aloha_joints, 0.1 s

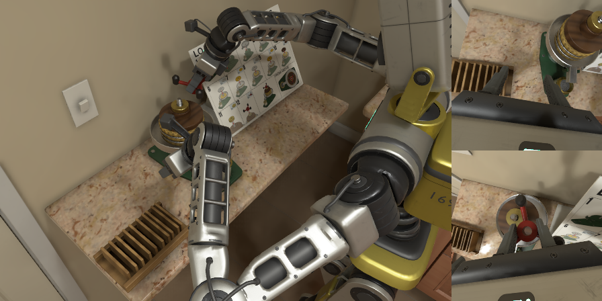R joints 93 11 -73 78 -113 86 45, 571 23 242, 49 17 -85, 33 -94 0, 38. L joints 59 66 -46 129 -117 82 43, 460 241 185, 60 -13 -79, -21 -98 0, 70. Torso joints 467. Base. Camera 35 668 827, 39 -58 -71, -83 -55 -1
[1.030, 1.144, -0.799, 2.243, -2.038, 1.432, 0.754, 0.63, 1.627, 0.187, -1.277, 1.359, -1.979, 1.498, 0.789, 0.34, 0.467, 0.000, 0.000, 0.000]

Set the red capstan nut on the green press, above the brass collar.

[1.031, 1.144, -0.799, 2.245, -2.038, 1.432, 0.755, 0.63, 1.645, 0.051, -1.291, 1.155, -1.994, 1.454, 0.743, 0.25, 0.467, 0.000, 0.000, 0.000]
